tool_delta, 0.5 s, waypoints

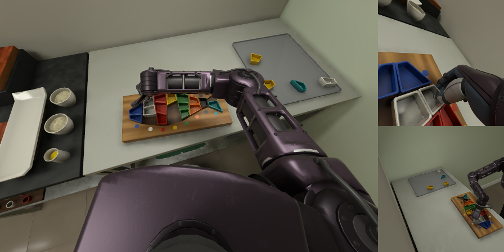R -185 464 342, 0 100 4, -66 -3 75, 3, tips 13 31 105, 20 48 105, 6 46 105, -8 36 47, -18 35 43. Base. Camera 503, 0 91 41, 100 0 0

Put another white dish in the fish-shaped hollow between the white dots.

R500500497500500500515t499494499i500510501m499508500r500498507l501498506
